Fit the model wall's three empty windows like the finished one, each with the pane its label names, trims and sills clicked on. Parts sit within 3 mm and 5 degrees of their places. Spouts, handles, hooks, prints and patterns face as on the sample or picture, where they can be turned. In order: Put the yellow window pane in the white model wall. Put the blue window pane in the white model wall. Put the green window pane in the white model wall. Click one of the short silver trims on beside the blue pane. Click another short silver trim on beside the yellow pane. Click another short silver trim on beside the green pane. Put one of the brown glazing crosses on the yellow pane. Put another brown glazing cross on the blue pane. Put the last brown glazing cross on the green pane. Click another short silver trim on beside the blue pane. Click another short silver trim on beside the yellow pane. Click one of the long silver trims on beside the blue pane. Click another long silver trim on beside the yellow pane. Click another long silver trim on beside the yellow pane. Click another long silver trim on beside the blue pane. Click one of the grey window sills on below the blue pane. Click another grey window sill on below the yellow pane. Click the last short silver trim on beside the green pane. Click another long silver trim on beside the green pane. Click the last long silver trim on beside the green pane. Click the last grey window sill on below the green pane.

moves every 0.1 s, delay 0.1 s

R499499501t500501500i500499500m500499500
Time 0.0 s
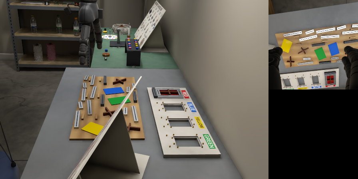C526 R462580493500600500513500599153t500408677i515590678m485590678e382463423

R499497501t500509500i500491500m500491500
R499494501t500512500i500488500m500488500
R499493501t500511499i500489499m500489499
Rt500508499i500490499m500490499
R499498502t500507500i500489500m500489500
Rt500506500i500488500m500488500
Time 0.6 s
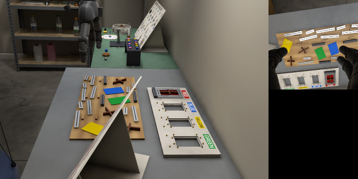C526 R462578492500600500513500599131t500422676i515575678m485575678e382463423

Rt500506500i500488500m500488500
Rt500507500i500488500m500488500
Rt500508500i500488500m500488500
R498497502t500508500i500488500m500488500
Rt500509500i500488500m500488500
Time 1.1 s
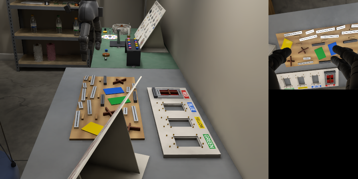C526 R462578493500600500513500599102t500433677i515557678m485557678e382463423

Rt500509500i500488500m500488500
Rt500510500i500488500m500488500
Rt500510500i500488500m500488500
Rt500510500i500488500m500488500
Rt500512500i500495500m500495500
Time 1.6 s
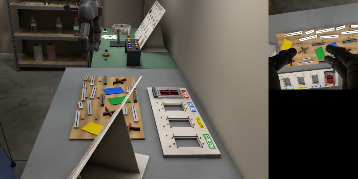C526 R462578493500600500513500599070t500447677i515539678m485539678e382462423

Rt500512500i500495500m500495500
R499499502t500512500i500498500m500498500
R499502502t500502500i500497500m500497500e502506501
R499509501t500513496i500488497m500488497e501512500
R499517501t500502500i500499500m500499500e501520500
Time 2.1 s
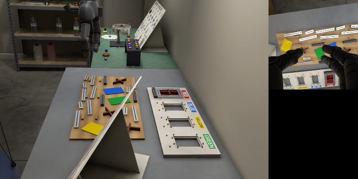C526 R462578493500600500513500599046t500463677i515531678m485531678e382463423

R499523501t500514497i500492498m500492498e502525499
R499525501t500499501i500506501m500506501e503527499
R499523501t500499501i500505501m500505501e503525499
R499518501t500495502e501522500
R499517501e501522500
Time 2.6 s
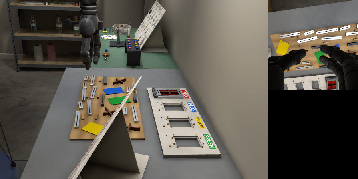C526 R462591493500600500513500599037t500470676i515528677m485528677e383475423

R499518501e501523500
R499519501e501523500
R499516501e501522500
R499510501e500517500
R499503501
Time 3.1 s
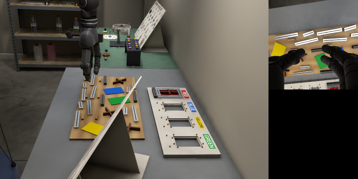C526 R462602493500600500513500599041t500468677i515531678m485531678e382486423

hold
hold
hold
hold
B501499500
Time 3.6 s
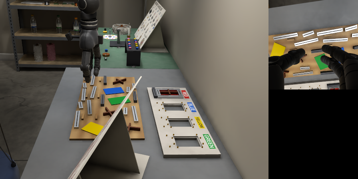C526 R462603493500600500513500599041t500468677i515531678m485531678e382487423

B506497500
B515493500
B524488500
B532484500
B539481500
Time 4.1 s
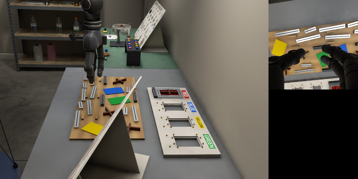C526 R467602489500600500513500599041t500468677i515531678m485531678e388487419

B543478501
B546477501
B547476500
B546477500
B543479501
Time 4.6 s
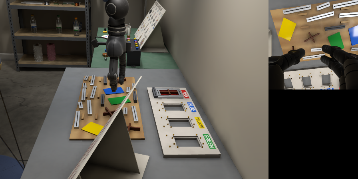C526 R489603475500600500512500599041t500468677i515531678m485531678e410487405

B537481500
B530484500
B523489500
B514493500
hold
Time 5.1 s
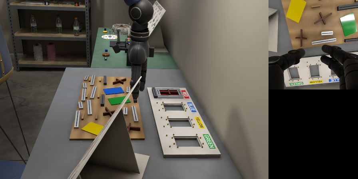C526 R507603463500600500512500599041t500468677i515531678m485531678e427487393

hold
R494501499500502500500
R490506496500505500500
R481514492500508500500
R471518489500509500500
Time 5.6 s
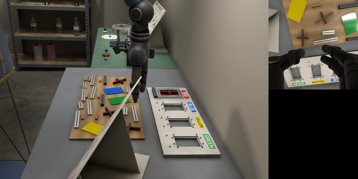C526 R505604462500600500516500599041t500468677i515531678m485531678e428488390

R463520487500509500500e487513472
R460520486500510500500e485513472
R459520486500510500500e484514471
R460519486500510501500e484515471
R463515487500510501500e485514474
